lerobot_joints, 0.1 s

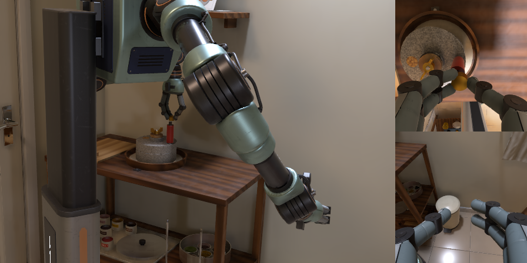R joints -50 65 95 1 30 126, 356 -411 988, 72 51 -47, 61 -79 7, 27, tips 0 -22 145, 12 21 147, -12 21 146. L joints 1 42 112 44 -108 130, 407 389 1057, 0 0 -100, 42 -91 0, 12, tips 0 15 144, 12 -13 146, -12 -14 146. Torso joints 904. Base. Camera -490 -1220 1490, 52 82 -26, 85 -52 5
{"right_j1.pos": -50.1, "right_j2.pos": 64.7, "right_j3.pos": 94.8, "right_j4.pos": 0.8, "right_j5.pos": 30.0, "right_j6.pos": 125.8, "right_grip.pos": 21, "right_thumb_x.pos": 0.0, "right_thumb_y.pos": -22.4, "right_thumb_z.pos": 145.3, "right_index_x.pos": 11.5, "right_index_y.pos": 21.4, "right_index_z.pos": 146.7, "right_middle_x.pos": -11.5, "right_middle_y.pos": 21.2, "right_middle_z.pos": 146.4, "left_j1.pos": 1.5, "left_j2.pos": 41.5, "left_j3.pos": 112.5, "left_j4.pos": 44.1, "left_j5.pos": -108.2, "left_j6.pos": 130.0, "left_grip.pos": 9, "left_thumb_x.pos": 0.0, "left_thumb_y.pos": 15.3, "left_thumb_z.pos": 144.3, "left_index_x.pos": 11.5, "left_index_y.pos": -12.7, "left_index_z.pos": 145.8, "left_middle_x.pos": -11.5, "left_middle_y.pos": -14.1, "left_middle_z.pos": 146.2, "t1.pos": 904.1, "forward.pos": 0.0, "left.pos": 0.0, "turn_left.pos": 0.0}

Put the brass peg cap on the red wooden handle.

{"right_j1.pos": -50.1, "right_j2.pos": 64.7, "right_j3.pos": 94.8, "right_j4.pos": 0.9, "right_j5.pos": 30.0, "right_j6.pos": 125.7, "right_grip.pos": 21, "right_thumb_x.pos": 0.0, "right_thumb_y.pos": -21.9, "right_thumb_z.pos": 145.7, "right_index_x.pos": 11.5, "right_index_y.pos": 20.9, "right_index_z.pos": 145.9, "right_middle_x.pos": -11.5, "right_middle_y.pos": 21.5, "right_middle_z.pos": 146.5, "left_j1.pos": 1.4, "left_j2.pos": 41.6, "left_j3.pos": 112.7, "left_j4.pos": 44.0, "left_j5.pos": -108.2, "left_j6.pos": 130.2, "left_grip.pos": 0, "left_thumb_x.pos": 0.0, "left_thumb_y.pos": -7.8, "left_thumb_z.pos": 132.5, "left_index_x.pos": 11.5, "left_index_y.pos": 5.2, "left_index_z.pos": 137.9, "left_middle_x.pos": -11.5, "left_middle_y.pos": 6.1, "left_middle_z.pos": 137.2, "t1.pos": 904.1, "forward.pos": -0.2, "left.pos": 0.1, "turn_left.pos": 0.0}
